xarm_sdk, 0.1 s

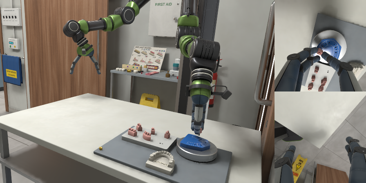R 566 43 148, 0 0 -100, 100 0 0, 126, tips 0 -75 146, 12 74 147, -12 74 147. L 220 694 82, -8 -7 -99, 49 86 -10, 4, tips 0 11 146, 12 -14 148, -12 -6 146. Base. Camera 552 1257 334, -22 -95 -23, -97 22 6
right.set_servo_cartesian([565.6, 43.3, 148.5, -179.9, 0.1, 90.0])
right.set_gripper_position(850)
right.move_thumb(0.0, -74.8, 145.6)
right.move_index(11.5, 73.6, 146.7)
right.move_middle(-11.5, 73.6, 146.7)
left.set_servo_cartesian([220.2, 694.4, 82.0, -174.1, -2.2, 150.1])
left.set_gripper_position(26)
left.move_thumb(0.0, 10.9, 145.8)
left.move_index(11.5, -14.2, 147.6)
left.move_middle(-11.5, -6.2, 145.8)
base.move(0.0, 0.0, 0.0)

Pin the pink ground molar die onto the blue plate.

right.set_servo_cartesian([565.7, 43.5, 148.5, -179.9, 0.0, 90.0])
left.set_servo_cartesian([219.9, 694.9, 75.9, -174.2, -2.2, 150.1])
left.set_gripper_position(0)
left.move_thumb(0.0, 6.9, 143.9)
left.move_index(11.5, -8.1, 145.6)
left.move_middle(-11.5, -6.9, 146.0)
